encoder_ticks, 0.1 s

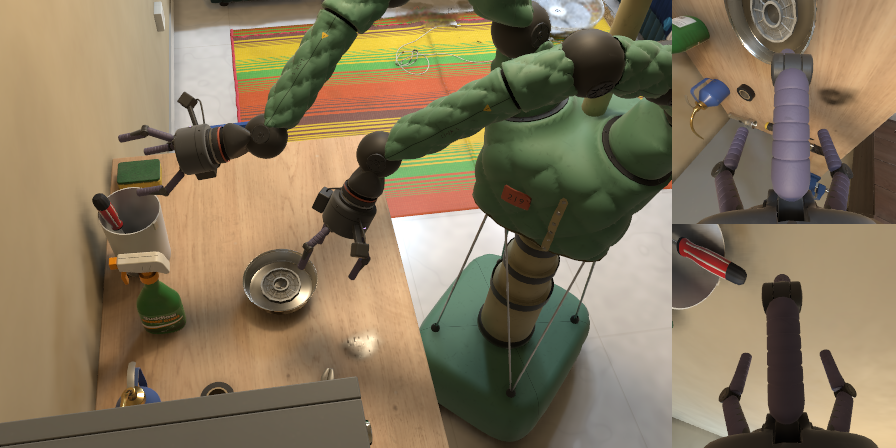R joints 20 28 33 62 -132 46 -22, 732 -578 293, 61 -76 -23, 75 46 48, 102. L joints -37 59 10 70 -46 34 -37, 627 -234 157, 45 -14 -88, -85 25 -47, 102. Torso joints 318. Camera 1215 212 1203, -51 -36 -78, -60 80 1
2272,2363,2419,2748,542,2576,1803,102,1626,2717,2164,2839,1520,2439,1632,102,318

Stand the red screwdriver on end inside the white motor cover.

done
